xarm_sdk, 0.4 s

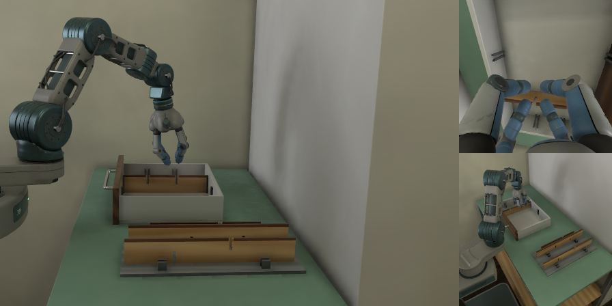R 563 363 147, 19 10 -98, -69 72 -6, 29, tips 0 -24 157, 24 0 157, 0 24 158, -24 0 157. Base. Camera 458 -1454 534, 15 97 -20, 99 -15 4
arm.set_servo_cartesian([563.5, 363.2, 147.1, -176.3, 11.6, -135.3])
arm.set_gripper_position(154)
arm.move_thumb(0.0, -24.1, 157.3)
arm.move_index(24.0, 0.0, 157.5)
arm.move_middle(0.0, 24.0, 157.6)
arm.move_ring(-23.9, 0.0, 157.3)
base.move(0.0, 0.0, 0.0)

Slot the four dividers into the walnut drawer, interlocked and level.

arm.set_servo_cartesian([575.8, 261.0, 147.5, -173.3, 19.3, -134.5])
arm.move_thumb(0.0, -24.0, 157.3)
arm.move_index(24.2, 0.0, 157.9)
arm.move_middle(0.0, 23.9, 157.6)
arm.move_ring(-24.4, 0.0, 157.8)
